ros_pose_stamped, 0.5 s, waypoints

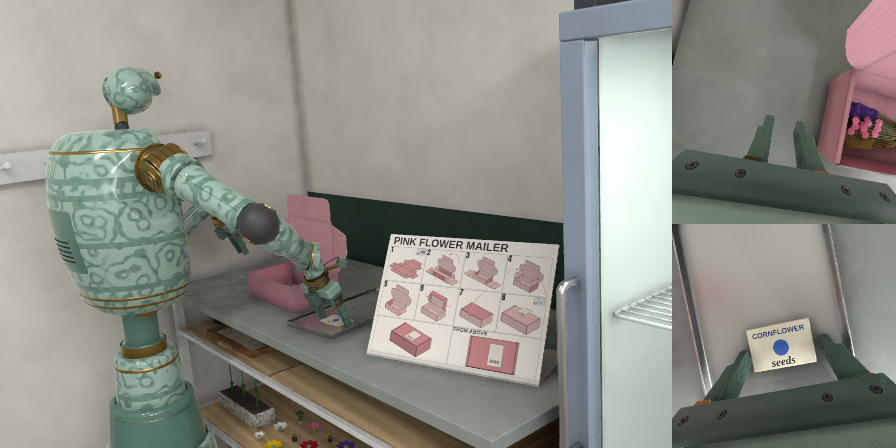R 395 -385 19, 37 3 -93, 8 -100 0, 88. L 440 152 130, 42 -2 -91, -4 -100 0, 26. Base. Camera -662 -1779 635, 60 77 -20, 77 -63 -9
right_pose: {position: {x: 0.3949, y: -0.3845, z: 0.0188}, orientation: {x: -0.981, y: -0.038, z: -0.189, w: 0.007}}
right_gripper: {position: 0.0876}
left_pose: {position: {x: 0.4398, y: 0.1519, z: 0.1305}, orientation: {x: 0.976, y: -0.017, z: 0.217, w: 0.005}}
left_gripper: {position: 0.0264}
base: {forward: 0.0000, left: 0.0000, turn_left: 0.000}

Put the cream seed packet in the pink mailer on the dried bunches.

right_pose: {position: {x: 0.3954, y: -0.3833, z: 0.0152}, orientation: {x: -0.981, y: -0.039, z: -0.187, w: 0.015}}
right_gripper: {position: 0.0764}
left_pose: {position: {x: 0.4403, y: 0.1517, z: 0.1304}, orientation: {x: 0.976, y: -0.017, z: 0.217, w: 0.005}}
base: {forward: -0.0001, left: -0.0001, turn_left: -0.001}
